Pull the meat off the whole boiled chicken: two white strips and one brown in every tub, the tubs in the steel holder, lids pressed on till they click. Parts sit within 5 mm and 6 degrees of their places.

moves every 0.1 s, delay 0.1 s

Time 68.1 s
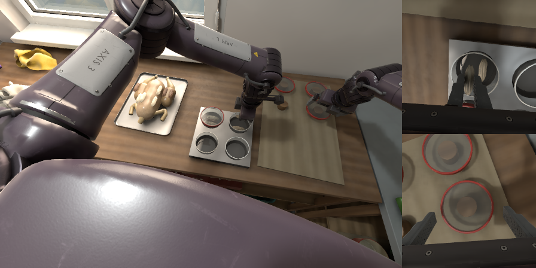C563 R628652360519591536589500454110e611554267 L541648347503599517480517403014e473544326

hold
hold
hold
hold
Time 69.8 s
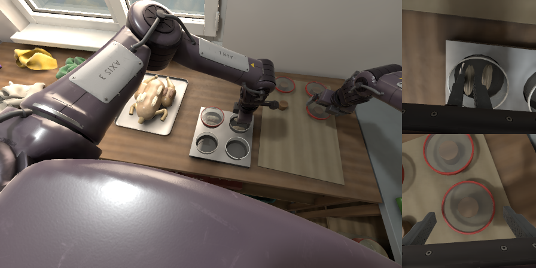C563 R628652360519591536589500454110e611554267 L541658349503598517481517403014e476551325

L499506499500500500510
L498503499500500500504
L498501499
L499500500
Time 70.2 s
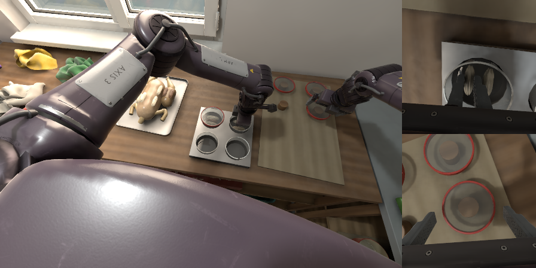C563 R628651360519591536589500454110e611554267 L541662350503598517481517403014e477554325

hold
hold
hold
hold
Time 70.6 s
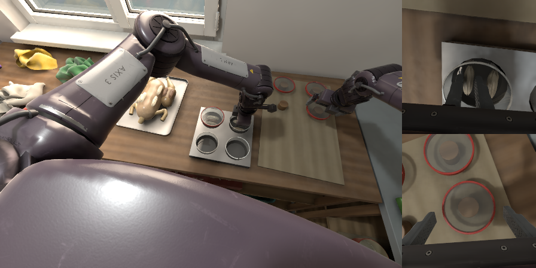C563 R628651360519591536589500454110e611554267 L542662350503598517481517403018e477554325

L498498499
L498491499
L498482499
L498468498
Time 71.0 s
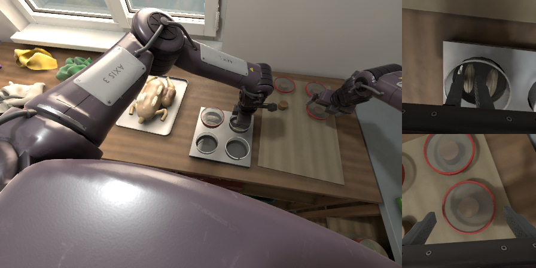C563 R628652360519591536589500454110e611554267 L541659350503598517481518403018e476552326

L493459499500499500504e490474504
L476465506499492499500e475478508
L457478513498484498500e463486510
L445488519497480498500
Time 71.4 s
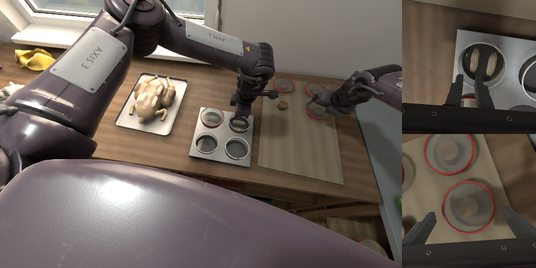C562 R628651360519591536589500454110e610554267 L532645352503599517493517402022e464542329

L442492521497479498500
L442495520496479498500
L443495519497479498500
L443495519497479499500e458498497
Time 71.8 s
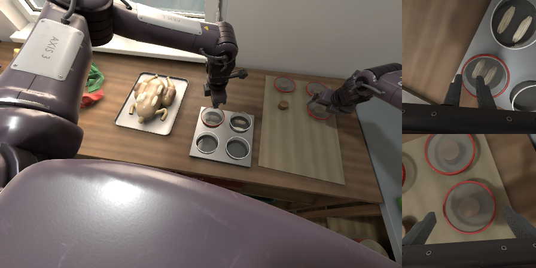C563 R628651360519591536589500454110e611554267 L510642360502599513521512403022e448541331

L443495520497479499500e462498495
L443495520497479498500e463501493
L442495520497479498500e465500491
L442495520497479498500
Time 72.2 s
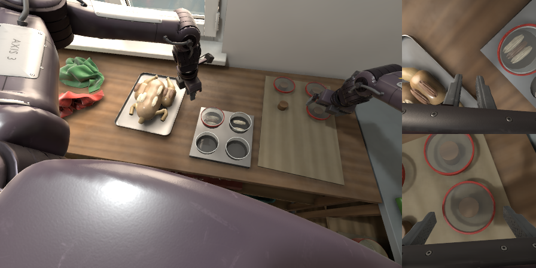C563 R629652360519591536589500454110e611555267 L482640370501600508554506416022e425541327

L444495520497479498500
L444496519497479499500
L444496519497479499500
L444497519497479498500e488502494
